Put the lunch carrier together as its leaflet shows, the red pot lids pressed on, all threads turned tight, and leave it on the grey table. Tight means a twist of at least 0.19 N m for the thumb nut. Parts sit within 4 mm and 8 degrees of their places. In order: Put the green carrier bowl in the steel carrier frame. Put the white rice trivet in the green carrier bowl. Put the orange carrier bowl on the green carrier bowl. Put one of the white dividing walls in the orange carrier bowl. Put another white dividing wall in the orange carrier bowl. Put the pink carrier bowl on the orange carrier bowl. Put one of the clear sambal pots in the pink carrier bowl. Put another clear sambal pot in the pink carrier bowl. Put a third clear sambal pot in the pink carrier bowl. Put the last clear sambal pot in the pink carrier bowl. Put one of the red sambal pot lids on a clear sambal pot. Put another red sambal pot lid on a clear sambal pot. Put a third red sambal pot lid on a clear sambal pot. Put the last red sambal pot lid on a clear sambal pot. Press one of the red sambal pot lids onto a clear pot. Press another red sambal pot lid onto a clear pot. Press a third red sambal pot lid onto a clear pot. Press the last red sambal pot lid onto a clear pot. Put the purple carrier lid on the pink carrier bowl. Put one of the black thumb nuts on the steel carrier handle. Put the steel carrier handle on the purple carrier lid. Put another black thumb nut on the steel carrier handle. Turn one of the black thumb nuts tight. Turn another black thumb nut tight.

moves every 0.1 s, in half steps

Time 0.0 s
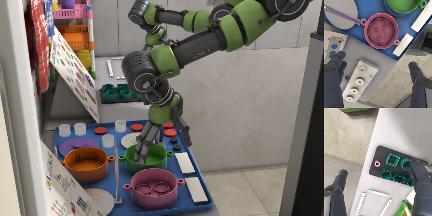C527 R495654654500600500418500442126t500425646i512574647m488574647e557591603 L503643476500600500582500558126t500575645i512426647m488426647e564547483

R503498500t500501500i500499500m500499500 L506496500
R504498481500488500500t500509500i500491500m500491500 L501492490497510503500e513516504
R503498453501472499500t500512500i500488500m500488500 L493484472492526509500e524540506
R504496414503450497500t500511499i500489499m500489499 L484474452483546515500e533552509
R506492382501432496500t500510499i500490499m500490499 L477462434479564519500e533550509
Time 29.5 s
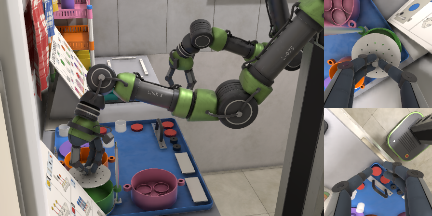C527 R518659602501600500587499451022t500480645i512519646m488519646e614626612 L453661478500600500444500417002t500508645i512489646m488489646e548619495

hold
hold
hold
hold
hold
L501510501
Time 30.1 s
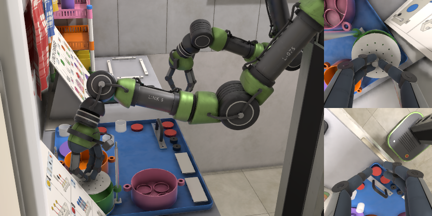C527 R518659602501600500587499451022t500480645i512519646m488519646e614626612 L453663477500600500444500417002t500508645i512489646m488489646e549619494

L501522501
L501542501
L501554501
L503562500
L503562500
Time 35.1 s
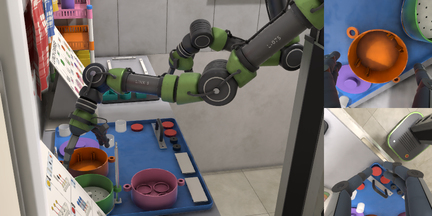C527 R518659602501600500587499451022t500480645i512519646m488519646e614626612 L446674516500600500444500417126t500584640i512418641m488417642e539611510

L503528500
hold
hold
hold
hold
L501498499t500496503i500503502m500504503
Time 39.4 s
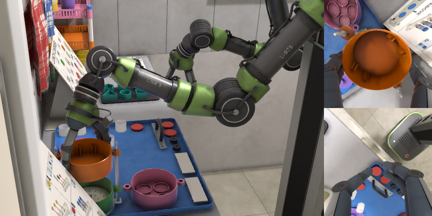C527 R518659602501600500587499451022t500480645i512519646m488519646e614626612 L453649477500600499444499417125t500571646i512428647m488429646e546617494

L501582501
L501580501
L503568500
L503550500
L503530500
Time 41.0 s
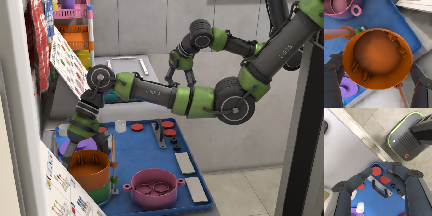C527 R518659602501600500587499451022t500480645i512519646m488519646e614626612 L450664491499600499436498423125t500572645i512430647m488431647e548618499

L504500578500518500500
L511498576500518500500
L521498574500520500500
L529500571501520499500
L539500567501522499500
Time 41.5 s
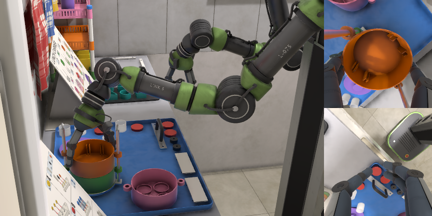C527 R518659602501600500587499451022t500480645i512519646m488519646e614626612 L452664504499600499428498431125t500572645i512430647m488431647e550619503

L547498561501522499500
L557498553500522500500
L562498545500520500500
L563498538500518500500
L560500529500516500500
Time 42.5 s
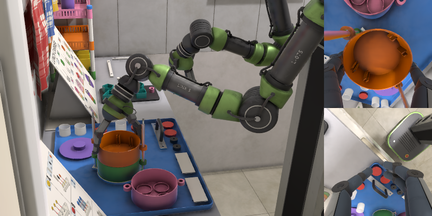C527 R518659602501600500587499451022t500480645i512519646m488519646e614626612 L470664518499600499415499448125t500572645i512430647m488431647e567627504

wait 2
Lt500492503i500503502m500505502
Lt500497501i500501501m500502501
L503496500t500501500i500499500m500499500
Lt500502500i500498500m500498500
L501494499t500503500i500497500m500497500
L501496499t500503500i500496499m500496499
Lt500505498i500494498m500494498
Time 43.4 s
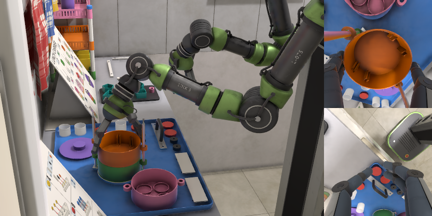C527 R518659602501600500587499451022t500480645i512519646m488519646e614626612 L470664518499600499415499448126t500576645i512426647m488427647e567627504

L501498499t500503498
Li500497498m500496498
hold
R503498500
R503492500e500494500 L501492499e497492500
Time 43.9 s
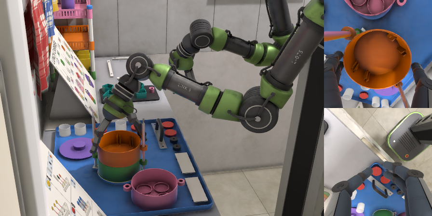C527 R518659602501600500587499451022t500480645i512519646m488519646e614626612 L470664518499600499415499448126t500580643i512422644m488422644e567627504

R503480500e500482500 L501480499e497480500
R503464500e499466499 L501464499e497464500
R501448499e499454499 L503448500e497452500
R501434499e496448499 L503434500e496444502
R501430499e496446499 L503430500e496442502
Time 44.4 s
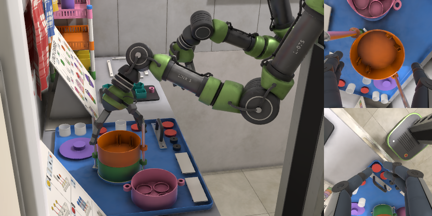C527 R518651602500600500587500451022t500480645i512519646m488519646e614620612 L470655518499600499415499448126t500580643i512422644m488421644e567621504

R503434500e496444499 L503434500e496442502
R503440500e499444499 L503438500e497442500
R503442500e499444499 L501442499e497442500
R503442500e499444499 L501442499e497442500
R503442500e499444499 L501442499e497442500
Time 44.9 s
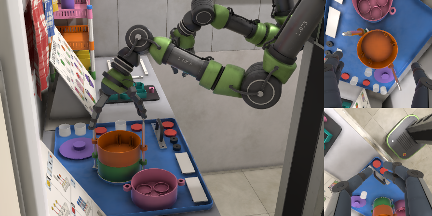C527 R518639602501600500587499451022t500480645i512519646m488519646e614609612 L470643518499600499415499448126t500580643i512422644m488421644e566610504

R501444499e500444500 L503442500e497442500
R501446499e500442500 L503444500e500442500
R501444499e500442500 L503442500e499442501
R503442500e500442500 L503444500e500442500
R503442500e500442500 L503444500e497442500
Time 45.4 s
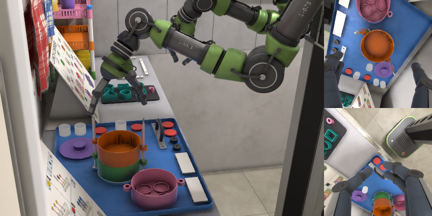C527 R518628602501600500587499451022t500480645i512519646m488519646e614597612 L470632518499600499415499448126t500580643i512422644m488421644e566599504

R503448500e503442500 L501450499e500442500
R503462500e503448500 L501460499e500450500
R503478500e503464500 Le500466500
hold
hold
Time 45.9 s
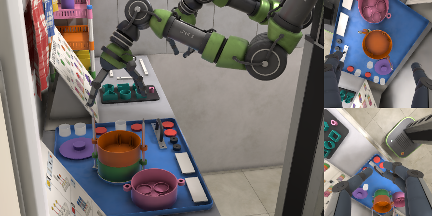C527 R518622602501600500587499451022t500480645i512519646m488519646e614588612 L470626518499600499415499448126t500580643i512422644m488421644e567590504

R501496499
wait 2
L524494503500486500500t500493503i500508503m500509503
L547496508500472500500t500489503i500511503m500511503
L575510513500456500500m500509502
L597534517500444500500t500496502i500504501m500504501
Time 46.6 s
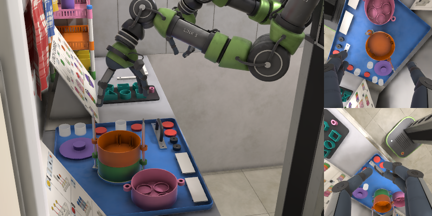C527 R518622602501600500587499451022t500480645i512519646m488519646e614588612 L475626519499600499421499438122t500570645i512431647m488431647e570591504

L610564521500434500500t500494502i500505501m500505501
L617588522501430499500t500498500i500501500m500501500
L615608520501428499500t500495501i500503501m500503501
L614620519500426500500t500493501i500505501m500505501
L607626518500426500500t500502499i500499499m500499499
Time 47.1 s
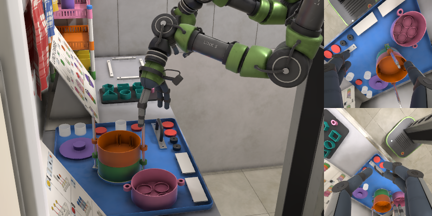C527 R518622602501600500587499451022t500480645i512519646m488519646e614588612 L497643523500600500457500410112t500564647i512435648m488435648e582594503

L604630518500426500500m500497499
L594632517500428500500i500496499
L585630514500430500500
L570618511500438500500
L554600507501448501500
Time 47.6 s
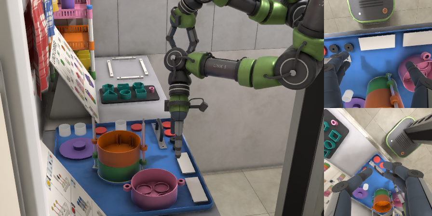C527 R518622602501600500587499451022t500480645i512519646m488519646e614588612 L515669527500600499504499400118t500568646i512432647m488433647e587595502

L534566505501466501500
hold
L507512501501492499500
hold
hold
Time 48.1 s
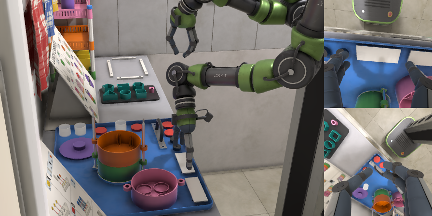C527 R518622602501600500587499451022t500480645i512519646m488519646e614588612 L519677528500600500519500402118t500568646i512432647m488433647e586595503

L501498499500500500500
L501500499
L504510498
L507522498
L507532498500502500500
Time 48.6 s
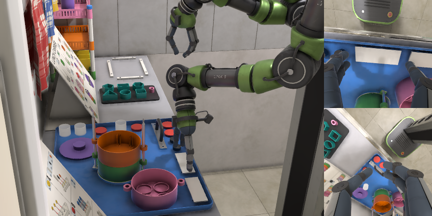C527 R518622602501600500587499451022t500480645i512519646m488519646e614588612 L519679527500600500519500402118t500568646i512432647m488433647e586595503

L507536498
L506532497
L504524498
L503514500
hold
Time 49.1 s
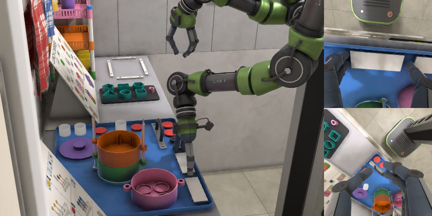C527 R518622602501600500587499451022t500480645i512519646m488519646e614588612 L520685527500600500519500402118t500568646i512432647m488433647e585595504

hold
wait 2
L499500499
L496500499
L493500499
L494498500
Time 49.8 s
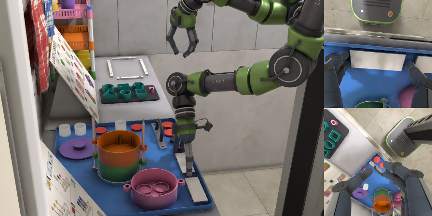C527 R518622602501600500587499451022t500480645i512519646m488519646e614588612 L519685527500600500519500402118t500568646i512432647m488433647e584594504

hold
hold
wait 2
L506500500
L507500498
L510500498
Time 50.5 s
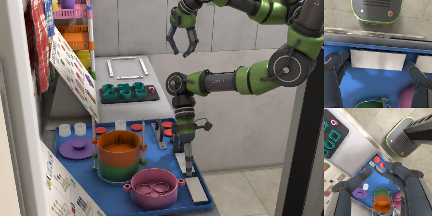C527 R518622602501600500587499451022t500480645i512519646m488519646e614588612 L519685527500600500519500402118t500568646i512432647m488433647e584594504

hold
hold
L503498500
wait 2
Rt500504500i500496500m500496500 Lt500496500i500505500m500507500
Lm500509500
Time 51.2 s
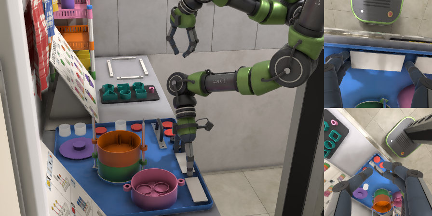C527 R518622602501600500587499451018t500482645i512517646m488517646e614588612 L520685527500600500519500402113t500566646i512435647m488437647e584595504

Rt500501500i500501500m500501500 Lt500496500i500504500m500504500
Rt500504499i500498500m500498500 Lt500496500i500504500m500503500
Rt500501500 Lt500501500i500504500m500499500
Rt500503499 Lt500499500i500501500m500501500
Rt500505498i500496499m500496499 Lt500495501i500501501m500503501
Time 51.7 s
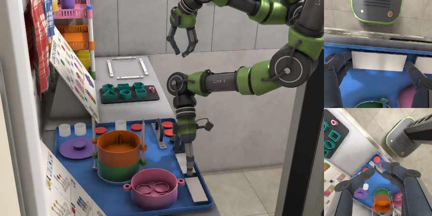C527 R518622602501600500587499451012t500485645i512515646m488515646e614588612 L520685527500600500519500402108t500564646i512439647m488439647e584595504

Rt500501500i500499500m500499500 Lt500490502i500504501m500506501
R498500484499498499500t500503499i500498499m500498499 L501492499503498500500t500490502i500506501m500507501
R490502458498496496500t500497502i500501501m500501501 L501480499504498501500i500507501m500508501
R479506423497494492500t500497501 L501466499510494504500t500492501
R468510391495492487500 L500456500519486506500i500507501
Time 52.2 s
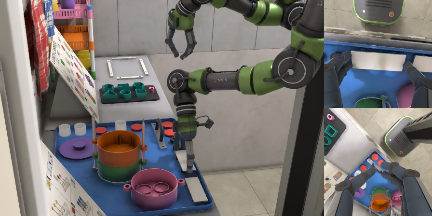C527 R516622595503600499588497453012t500485645i512514647m488514647e610590613 L520682527499600503520503402106t500562646i512439647m488439647e586595503

R462514368494490486500 L499452499534476510500
R457516353492488485500 L497452497550462514500
R457520344491488483500 L496456499563452518500
R457524341491488483500 L494462500571442518500
R460534347491488483500 L492466503574436517500
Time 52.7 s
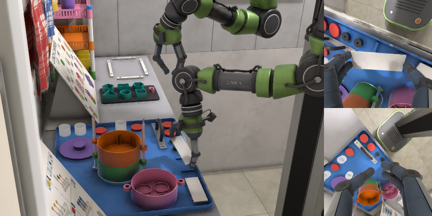C527 R508626569513599495591486460013t500484645i512514647m488514647e586596609 L518674528486594532541535416106t500562646i512439647m488440647e598596495

R461544357491488483500 L492468506575432513500
R465550377492488485500 L490468507575430510500
R471554399493490488500 L489468509575430508500
R481546430494492492500 L488470510574428506500
R490530461 L488470513574426503500
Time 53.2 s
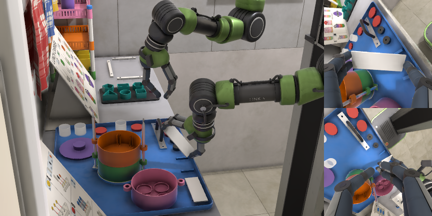C527 R501636544524597493591475468013t500484645i512514647m488514647e570596597 L515667530454564561567570476106t500562646i512439647m488440647e611595494

R497514483 L488470513574426498500
L486470515573428495500
L485468516575428491500
L485468516576430489500
L484466518577430485500
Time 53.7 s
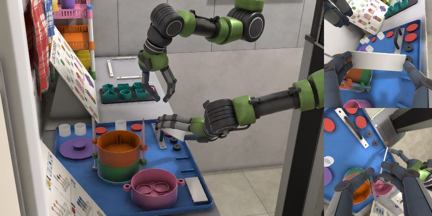C527 R501637543524597492591475469013t500484645i512514647m488514647e569595596 L512661533428539558566564538106t500562646i512439647m488440647e619594495

L484466518577434482500
L482466519576436478500
L482466519576442475500
L484468518571448474500
L485470516564456475500
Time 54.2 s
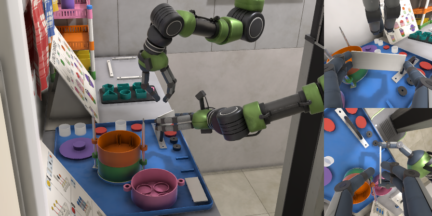C527 R501637543524597492591475469013t500484645i512514647m488514647e569595596 L507654536411526538542518589106t500562646i512439647m488440647e623593493

L489478512548468482500
R503498500 L495486506529480489500
hold
hold
hold
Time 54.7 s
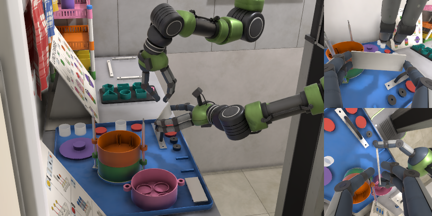C527 R501637543524597492591475469013t500484645i512514647m488514647e569595596 L506651537409526531532499595106t500562646i512439647m488440647e624593491

hold
hold
hold
L502498504
R500498503
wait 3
R504504501t500496500i500504500m500504500
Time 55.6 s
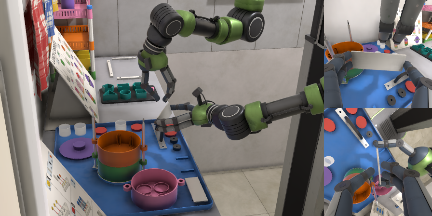C527 R501637543524597492591475469013t500484645i512514647m488514647e569595596 L506651538409526531532500595106t500562646i512439647m488440647e624593491

R506510500501500499500t500495500i500505500m500505500
R508518500t500496500
R510524498
R511530500503500500500
R513534498
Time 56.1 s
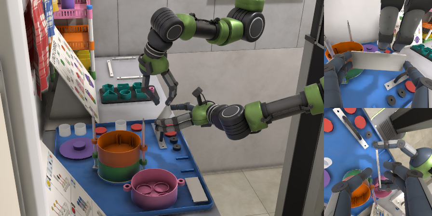C527 R502641543525597493591474468022t500480645i512519647m488519647e569595596 L506651538409526531532500595106t500562646i512439647m488440647e624593491

R511534500
R511530500
R508520500
hold
hold
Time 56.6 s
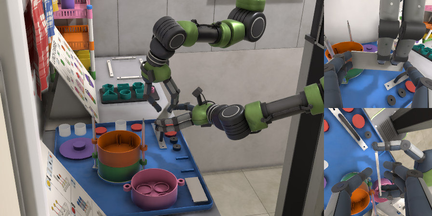C527 R503646543525597493591475468023t500480645i512519647m488519647e571596597 L506651538409526531532500595106t500562646i512439647m488440647e624593491

hold
R501500501
hold
Rt500504500i500495500m500495500
Ri500494500m500494500
Rt500505500i500494500m500494500
Rt500505500i500494499m500494499
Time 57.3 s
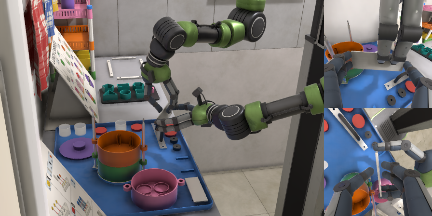C527 R503646543525597493591475468014t500484645i512514647m488514647e571596597 L506651538409526531532500595106t500562646i512439647m488440647e624593491

Rt500505500i500494500m500494500
Rt500505500i500495500m500495500
Rt500505500i500495500m500495500
Rt500505500i500494500m500494500
Rt500501500i500498499m500498499
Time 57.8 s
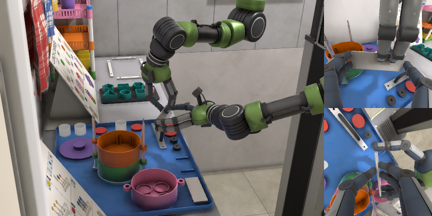C527 R503646543525597493591475468001t500490646i512508648m488508648e571596597 L506651538409526531532500595106t500562646i512439647m488440647e624593491

Rt500505497i500495497m500495497
Rt500510495i500492496m500492496
Rt500512493i500490495m500490495
Rt500511495
Rt500511495m500490496
Ri500490496m500490496
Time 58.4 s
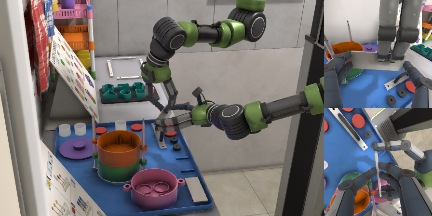C527 R503646543525597493591474468000t500491644i512507646m488507646e571596597 L505651538409526531532500595106t500562646i512439647m488440647e624593491

Lt500494501i500505501m500506501
Lt500498500i500502500m500502500
R501496501 Lt500501500i500499500m500499500
R501494501 Lt500502500i500498500m500498500
R501492501 L504500498497502500500t500503500i500496500m500497500
R501478501 L508504488485508508500t500504500i500496500m500496500
R499460499 L515508475467514515500t500506500i500494500m500493500
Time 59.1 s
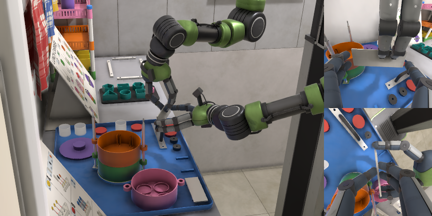C527 R503645543525597493591474468000t500491644i512507646m488507647e571596597 L506652537409525532534504594116t500567645i512434647m488435647e624593491

R488442492500498503500 L523514458447522524500
R473430482500496506500 L528518447432530529500i500497500
R447434469500494508500 L531522438420538529500
R422448457502494510500 L532524434413544528500
R396476444503492514500 L532528431410548523500
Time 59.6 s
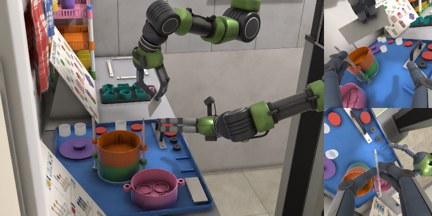C527 R495633538521598495593479471000t500491644i512507646m488507647e564594592 L511655526412525541548553570124t500571645i512430647m488430647e627592497

R379504436503492517500 L532528431411552518500
R376532433503490517500 L530528433411556513500
R383554437503490517500 L529526434412558506500
R404568448502492516500 L526524437414562501500
R425574460500494514500 L526524440415564497500
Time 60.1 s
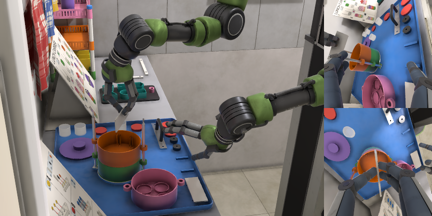C527 R472641525511599498596489476000t500491644i512507646m488507647e549588579 L517662514429548552559580507124t500571645i512430647m488430647e627592501

R452568475500496511500 L525524441418566491500
R474558487 L524526445419566487500
R490538496 L521526448420568483500
L520528453421568478500
L517528458421568473500
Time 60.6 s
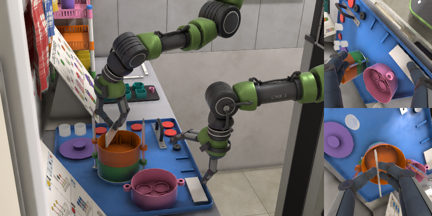C527 R467650523507600499597492478000t500491644i512507646m488507647e545586576 L522667503455577545555564446124t500571645i512430647m488430647e621593498

L514532461424568467500
L512534467427566464500
L510536471431562463500
L508532480439554465500
L505528489449544469500
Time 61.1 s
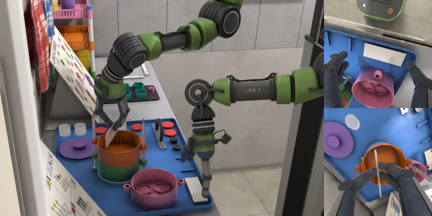C527 R466650523507600499597493478000t500491644i512507646m488507647e545586576 L526676496493599511528512405124t500571645i512430647m488430647e609596494

L504518496467530480500
hold
L503502500493506496500
L503500500
hold
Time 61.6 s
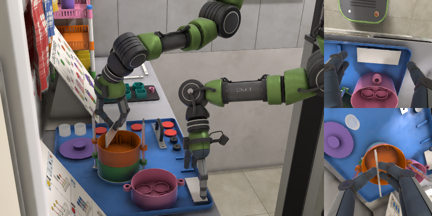C527 R467650523507600499597493478000t500491644i512507646m488507647e545586576 L526677495500600500519500402124t500571645i512430647m488430647e603596494

hold
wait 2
R501502501 L501510501t500498500i500501500m500501500
R500508500 L501522501t500494502i500504501m500504501
R500514500 L501532501t500499500i500501500m500501500
R500518500 L501536501500500503500t500496501i500503501m500503501
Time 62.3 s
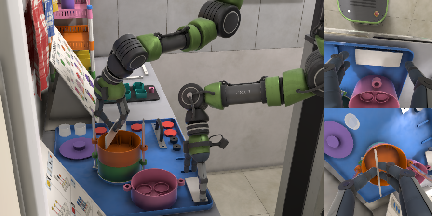C527 R466652523507600499597493478000t500491644i512507646m488507647e545586575 L526681495500600500519500402118t500568646i512432647m488432647e602596494

R501520501 L501532501t500501500i500500499m500499500
R501518501 L501526501t500497501i500503501m500503501
R503512503 Lt500493501i500505501m500505501
Lt500492501i500506501m500506501
Lt500504499i500497499m500497499
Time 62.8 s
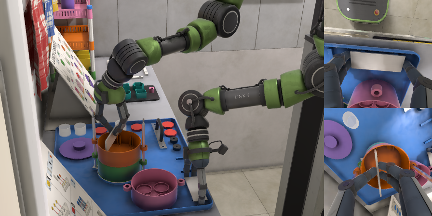C527 R466655523507600499597493478000t500491644i512507646m488507647e545585575 L526685495499600500519500402108t500562647i512437648m488437648e601596495

L501500501t500508498m500496498
hold
Lt500503499
R503500500499502499500
hold
Lt500499500
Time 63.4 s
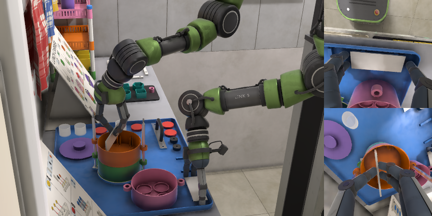C527 R466655523508600498597492477000t500491644i512507646m488507647e545585575 L526685495499600500519500402120t500569646i512432647m488433646e601596495

hold
hold
R501502501
R503506503t500510496m500489495
R503512503
R503518503
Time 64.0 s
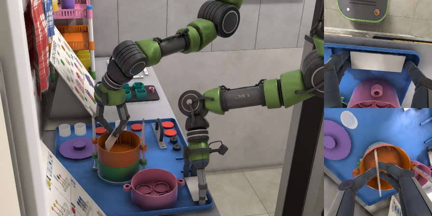C527 R467656523508600498597492477000t500491645i512507646m488507646e544585575 L526685495499600500519500402119t500568646i512432647m488433646e601596495

R503530503
R501536501
R501538501
R501530501
R501520501
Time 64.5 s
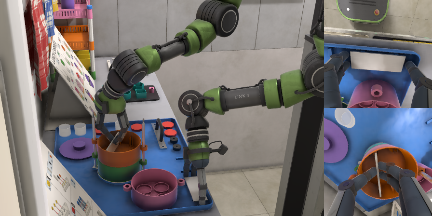C527 R467663523508600498597492477000t500491645i512507646m488507646e543585574 L526685495499600500519500402119t500568646i512432647m488433646e601596495

hold
R501502501
hold
hold
Rt500505498i500495498m500495498 Lt500495500i500508500m500506500
Rt500499500i500499500m500499500 Li500510500
